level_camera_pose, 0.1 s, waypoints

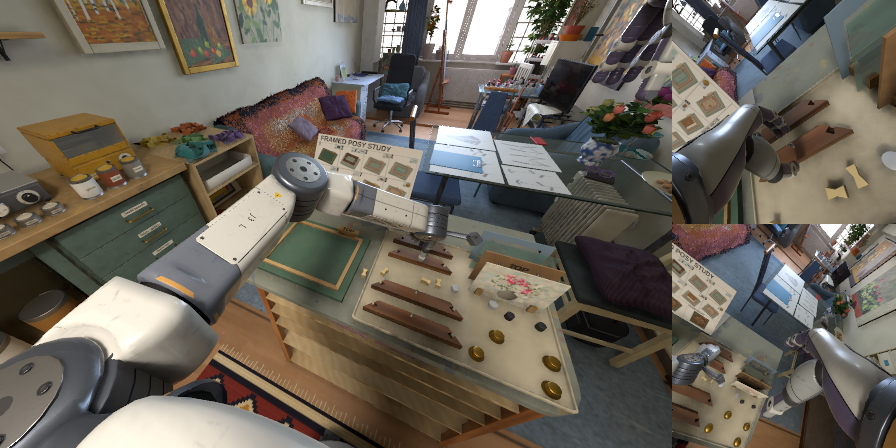R 373 51 339, 0 100 0, 42 0 91, 96, tips 15 -12 123, 21 106 124, 4 106 125, -13 107 122, -28 104 102. L 276 535 480, 0 100 0, -41 0 -91, 47, tips 15 -16 124, 24 -78 125, 7 -78 125, -10 -40 66, -22 -39 59. Base. Head 25 41. Camera 594, 0 66 75, 100 0 0
R593513335500600500542500591096t500500500i500500500m500500500r500500500l500500500 L569634370500600500459500409047t500500500i500500500m500500500r500500500l500500500 B500500500 E500500

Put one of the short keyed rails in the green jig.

L569639370500600500458500409045t500497500i500502500m500503500r500500501 B501500500 E499499
